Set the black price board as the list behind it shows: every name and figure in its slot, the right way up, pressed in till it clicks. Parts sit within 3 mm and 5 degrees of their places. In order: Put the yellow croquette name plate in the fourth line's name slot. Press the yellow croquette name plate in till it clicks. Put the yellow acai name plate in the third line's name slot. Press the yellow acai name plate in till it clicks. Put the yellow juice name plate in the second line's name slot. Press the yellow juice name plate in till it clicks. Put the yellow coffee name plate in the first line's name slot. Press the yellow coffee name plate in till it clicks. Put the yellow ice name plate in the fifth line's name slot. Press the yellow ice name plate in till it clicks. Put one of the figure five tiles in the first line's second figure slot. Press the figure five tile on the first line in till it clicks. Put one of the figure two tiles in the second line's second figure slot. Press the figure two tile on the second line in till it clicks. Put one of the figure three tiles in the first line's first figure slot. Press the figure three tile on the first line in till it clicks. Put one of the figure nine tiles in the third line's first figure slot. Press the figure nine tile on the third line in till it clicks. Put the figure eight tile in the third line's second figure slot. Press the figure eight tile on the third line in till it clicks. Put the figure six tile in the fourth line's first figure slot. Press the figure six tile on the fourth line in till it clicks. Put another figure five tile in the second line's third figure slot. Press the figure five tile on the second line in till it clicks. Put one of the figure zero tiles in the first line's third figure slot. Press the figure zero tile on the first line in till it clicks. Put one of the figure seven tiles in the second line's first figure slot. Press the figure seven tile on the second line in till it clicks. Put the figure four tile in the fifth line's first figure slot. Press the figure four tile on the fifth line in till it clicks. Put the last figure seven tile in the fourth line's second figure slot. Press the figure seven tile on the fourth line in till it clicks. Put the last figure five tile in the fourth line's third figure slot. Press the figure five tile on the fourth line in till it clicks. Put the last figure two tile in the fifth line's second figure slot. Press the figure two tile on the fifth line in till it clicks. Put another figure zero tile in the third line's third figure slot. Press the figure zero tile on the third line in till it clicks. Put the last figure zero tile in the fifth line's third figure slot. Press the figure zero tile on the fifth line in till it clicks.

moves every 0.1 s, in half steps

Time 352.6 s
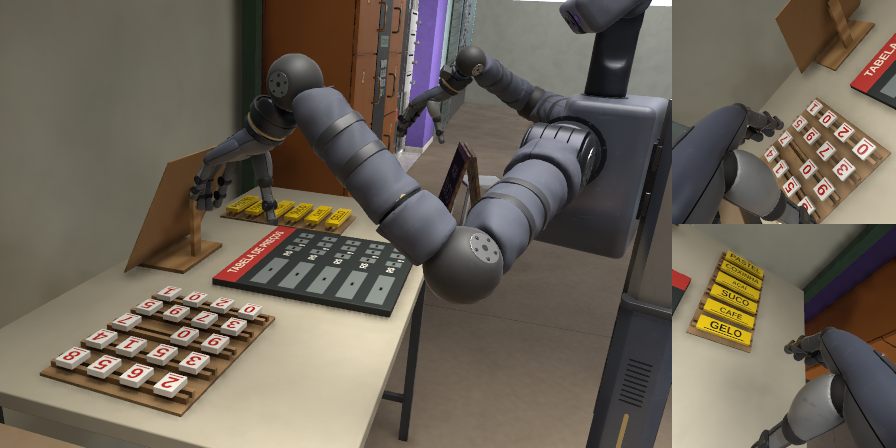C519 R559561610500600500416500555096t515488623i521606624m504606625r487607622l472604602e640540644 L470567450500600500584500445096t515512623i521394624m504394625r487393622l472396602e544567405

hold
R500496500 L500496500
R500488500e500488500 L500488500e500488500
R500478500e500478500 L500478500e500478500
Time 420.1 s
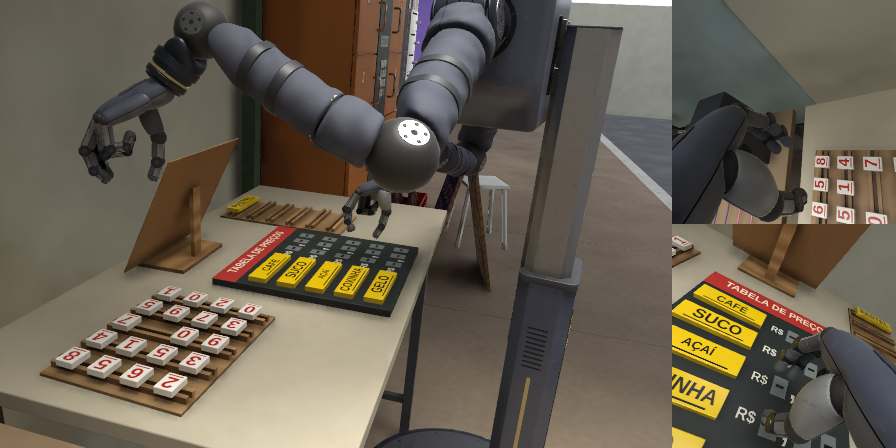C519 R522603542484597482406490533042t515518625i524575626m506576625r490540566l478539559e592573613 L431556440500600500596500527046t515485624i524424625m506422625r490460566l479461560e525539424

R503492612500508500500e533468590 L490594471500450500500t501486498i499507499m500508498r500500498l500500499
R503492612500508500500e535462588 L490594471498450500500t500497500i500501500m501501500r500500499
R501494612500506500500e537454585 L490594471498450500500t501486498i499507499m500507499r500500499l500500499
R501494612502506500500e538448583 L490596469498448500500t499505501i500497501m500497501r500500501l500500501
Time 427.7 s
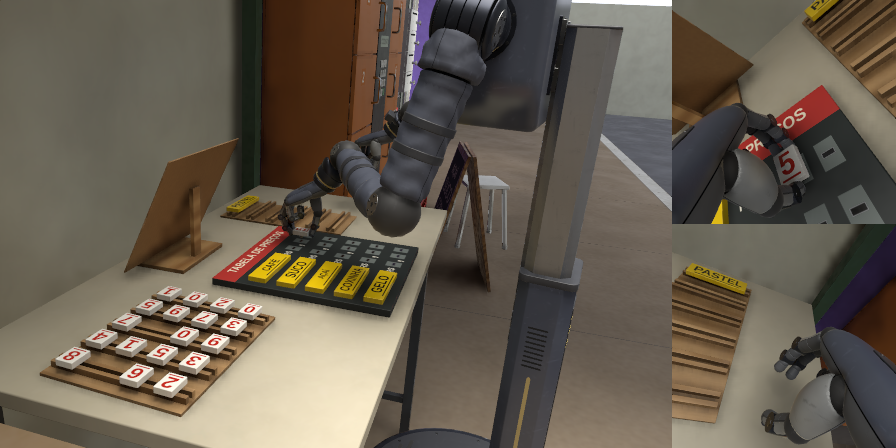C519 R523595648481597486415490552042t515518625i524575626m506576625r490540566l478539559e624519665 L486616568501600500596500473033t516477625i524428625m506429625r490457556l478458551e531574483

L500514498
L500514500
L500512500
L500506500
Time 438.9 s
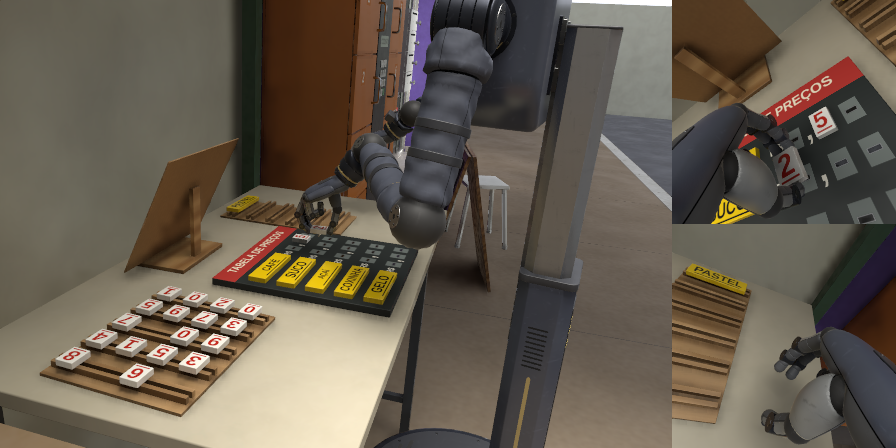C519 R523595648480597486415490552042t515518625i524575626m506576625r490540566l478539559e624519665 L498609556499600500598500480033t515478624i523429625m507429625r490457556l478458551e540575473

L520532555500516500500
L510532525502508498500
L502516506
L500502500502500500500
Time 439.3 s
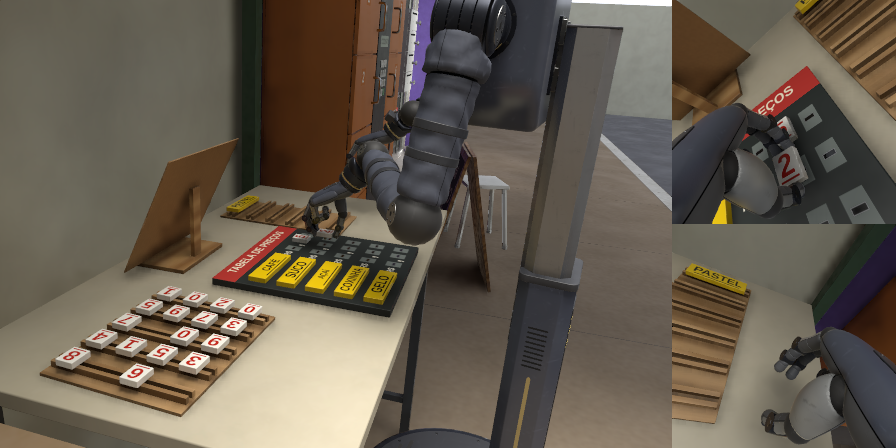C519 R523595648480597486415490552042t515518625i524575626m506576625r490540566l478539559e624519665 L501615564500600500596500472033t515478624i523429625m507429625r490457556l478458551e540576478

L500500498
hold
L500504500
L498510500
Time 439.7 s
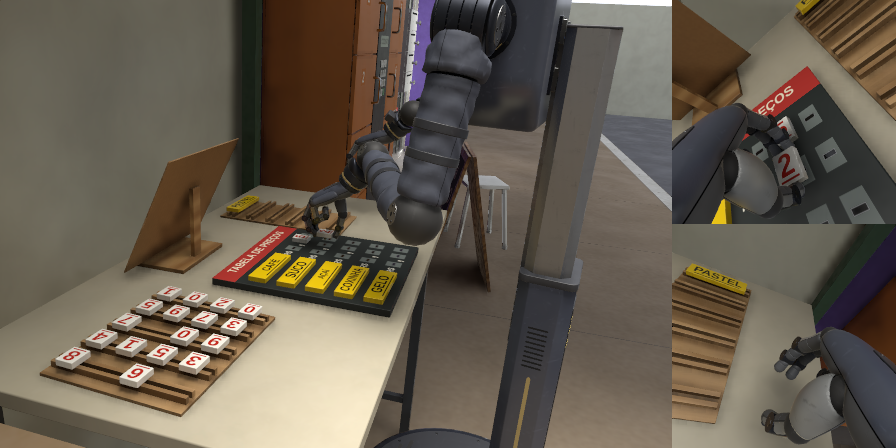C519 R523595648480597486415490552042t515518625i524575626m506576625r490540566l478539559e624519665 L501615564500600500596500473033t515478624i523429625m507429625r490457556l478458551e540576478

L498514500
L500516500
L500514500
L500512500
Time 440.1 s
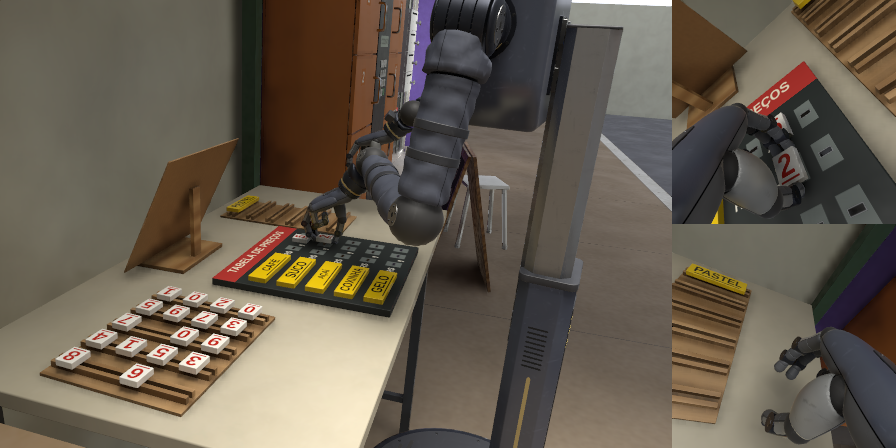C519 R523595648480597486415490552042t515518625i524575626m506576625r490540566l478539559e624519665 L501618564500600500596500473033t515478624i523429625m507429625r490457556l478458551e540576478

L500510500
hold
hold
Lt501491498i500504499m499504499
Lt500497500i500502500m500502500
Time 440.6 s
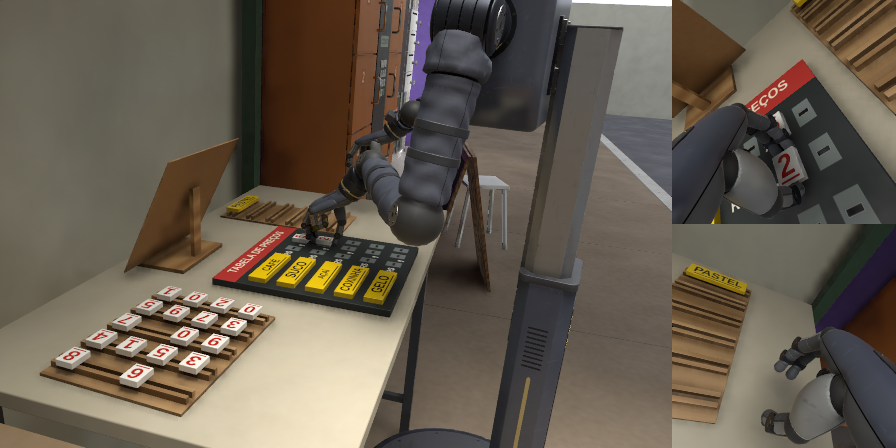C519 R523595648480597486415490552042t515518625i524575626m506576625r490540566l478539559e624519665 L501619564500600500596500473034t515478624i524429625m506429625r490457556l478458551e540576478

Lt500501500i500499500m500499500
Lt500502500i500498500m500498500
Lt500503500i500497500m500496500
Lt500503500i500497500
